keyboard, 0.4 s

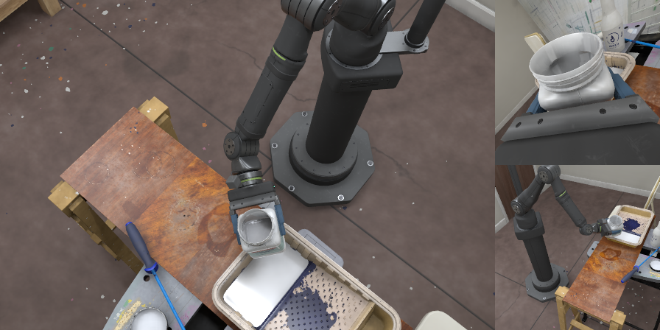R 45 1187 318, 22 25 -94, -96 24 -16, 93. Camera 1350, 1 92 39, 100 -1 0

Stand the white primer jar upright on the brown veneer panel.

> a74 f11 w47 k1 j6 x10
